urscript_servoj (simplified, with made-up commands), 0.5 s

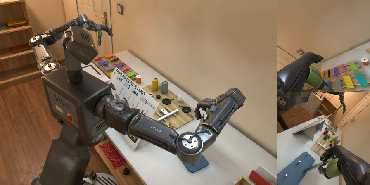R joints 84 86 -70 84 125 -95 -73, 373 -462 241, 0 1 -100, 23 97 1, 18, tips 15 31 124, 24 63 125, 7 64 125, -10 40 66, -21 39 59. L joints 102 73 -79 103 71 -66 33, 544 370 330, 26 0 -96, -96 1 -26, 96, tips 15 12 123, 21 -106 124, 4 -106 125, -13 -107 122, -28 -104 102. Torso joints 450. Base. Camera -447 -720 1008, 62 49 -61, 64 -77 2
right: servoj([1.4733, 1.5076, -1.2137, 1.4662, 2.1813, -1.6653, -1.2721])
right: rq_move(208)
right: set_thumb([0.015, 0.031, 0.124])
right: set_index([0.024, 0.063, 0.125])
right: set_middle([0.007, 0.064, 0.125])
right: set_ring([-0.010, 0.040, 0.066])
right: set_little([-0.021, 0.039, 0.059])
left: servoj([1.7772, 1.2729, -1.3809, 1.8049, 1.2467, -1.1455, 0.5782])
left: rq_move(0)
left: set_thumb([0.015, 0.012, 0.123])
left: set_index([0.021, -0.106, 0.124])
left: set_middle([0.004, -0.106, 0.125])
left: set_ring([-0.013, -0.107, 0.122])
left: set_little([-0.028, -0.104, 0.102])
set_torso([0.450])
set_base([0.000, 0.000, 0.0000])

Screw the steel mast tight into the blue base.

right: servoj([1.4710, 1.4151, -1.1931, 1.3724, 2.1725, -1.8462, -1.4905])
right: rq_move(233)
right: set_thumb([0.015, 0.031, 0.125])
right: set_index([0.024, 0.054, 0.125])
right: set_middle([0.007, 0.054, 0.125])
left: servoj([1.7781, 1.2748, -1.3803, 1.8075, 1.2473, -1.1465, 0.5786])
set_base([0.000, 0.000, -0.0001])
